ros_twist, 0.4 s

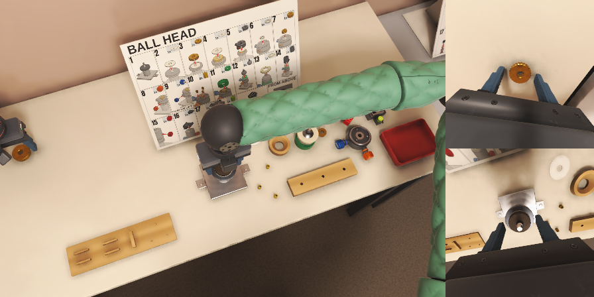R 589 18 93, 0 0 -100, 8 -100 0, 63. L 789 519 21, 0 0 -100, -8 100 0, 63. Camera 295 99 950, 36 -10 -93, -26 -97 0

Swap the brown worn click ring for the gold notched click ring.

right_twist: {linear: {x: -0.001, y: 0.002, z: -0.011}, angular: {x: -0.01, y: 0.00, z: 0.00}}
right_gripper: {position: 0.033}
left_twist: {linear: {x: -0.004, y: 0.003, z: -0.010}, angular: {x: 0.00, y: 0.00, z: 0.00}}
left_gripper: {position: 0.041}
